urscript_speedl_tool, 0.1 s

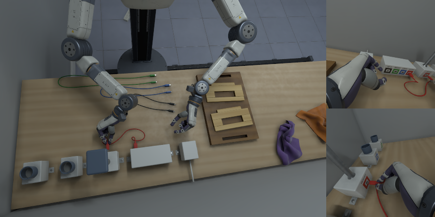R -156 871 98, 3 66 -75, -100 1 -4, 0, tips 15 36 125, 17 52 126, 6 44 67, -10 42 60, -22 41 54. L 160 824 162, -72 56 -41, -37 18 91, 12, tips 15 -28 124, 15 -66 125, 6 -44 74, -10 -41 66, -22 -39 59. Base. Camera 907, 12 95 29, 99 -13 0

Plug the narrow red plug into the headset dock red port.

speedl(in_tool([0.006, 0.003, 0.012, 0.00, 0.00, 0.00]), a=5) # right
rq_move(254) # right
set_thumb([0.000, 0.000, 0.000]) # right
set_index([0.000, 0.000, 0.000]) # right
set_middle([0.000, 0.000, 0.000]) # right
set_ring([0.000, 0.000, 0.000]) # right
set_little([0.000, 0.000, 0.000]) # right
speedl(in_tool([0.000, 0.000, 0.000, 0.00, 0.00, 0.00]), a=5) # left
rq_move(223) # left
set_thumb([0.000, 0.000, 0.000]) # left
set_index([0.000, 0.000, 0.000]) # left
set_middle([0.000, 0.000, 0.000]) # left
set_ring([0.000, 0.000, 0.000]) # left
set_little([0.000, 0.000, 0.000]) # left
set_base([0.000, 0.000, 0.00])
